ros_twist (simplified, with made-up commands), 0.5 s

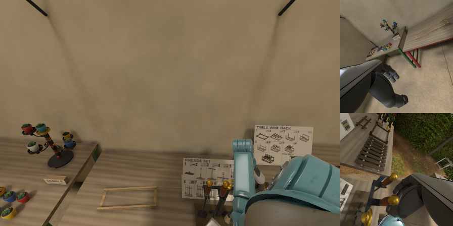R 130 -568 1079, 18 5 -98, -95 -25 -19, 35, tips 16 22 124, 21 72 125, 4 71 125. L 95 419 983, 0 0 -100, -100 0 0, 49, tips 15 -15 124, 21 -79 126, 4 -79 125. Base. Head -41 33. Camera 80 -58 1706, 64 -55 -54, -65 -76 0

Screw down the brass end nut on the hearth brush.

right_twist: {linear: {x: 0.005, y: 0.000, z: 0.006}, angular: {x: 0.01, y: 0.00, z: 2.08}}
right_gripper: {position: 0.034}
right_thumb: {thumb_x: 0.000, thumb_y: 0.000, thumb_z: 0.000}
right_index: {index_x: 0.000, index_y: 0.000, index_z: 0.000}
right_middle: {middle_x: 0.000, middle_y: 0.000, middle_z: 0.000}
left_twist: {linear: {x: 0.000, y: 0.000, z: 0.000}, angular: {x: 0.00, y: 0.00, z: 0.00}}
left_gripper: {position: 0.049}
left_thumb: {thumb_x: 0.000, thumb_y: 0.000, thumb_z: 0.000}
left_index: {index_x: 0.000, index_y: 0.000, index_z: 0.000}
left_middle: {middle_x: 0.000, middle_y: 0.000, middle_z: 0.000}
cmd_vel: {linear: {x: 0.000, y: 0.000}, angular: {z: 0.000}}
head: {pan: 0.00, tilt: 0.00}
